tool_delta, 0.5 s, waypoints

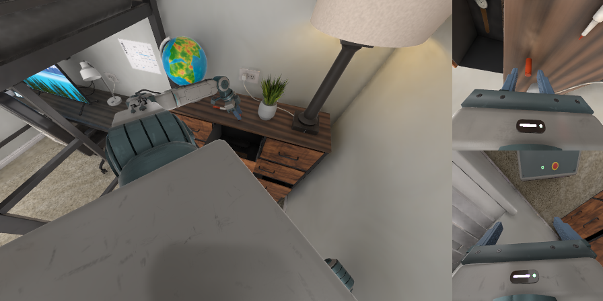R 343 819 -54, 0 100 0, -54 0 84, 110. L 77 595 662, 50 86 -8, 15 0 99, 40. Camera 1640, 0 82 57, 100 0 0

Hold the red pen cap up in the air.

R500501500 L500500500500500500460
